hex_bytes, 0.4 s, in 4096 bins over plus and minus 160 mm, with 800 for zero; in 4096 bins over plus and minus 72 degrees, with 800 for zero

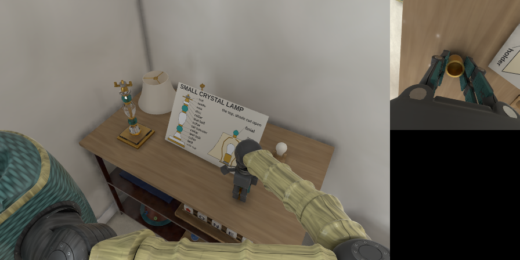R 153 903 562, 0 100 0, 45 0 89, 33. Base. Camera 943, -2 71 70, 100 3 0

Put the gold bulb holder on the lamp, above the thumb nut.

95584252F7FE8057D6C5B800800800
